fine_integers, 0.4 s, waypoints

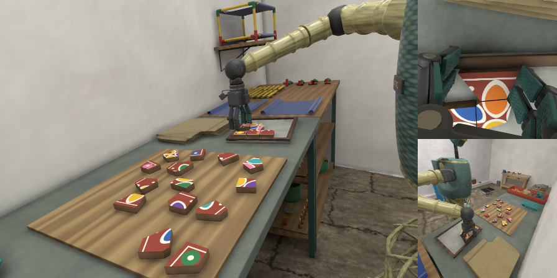R 657 -459 39, 0 0 -100, -32 -95 0, 77. Base. Camera 328 579 344, 41 -86 -31, -91 -38 -13
65661,-45905,3883,30946,-5156,18,7729,0,0,0

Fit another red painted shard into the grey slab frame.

66416,-42397,6976,31261,-3017,28,7427,7,0,0
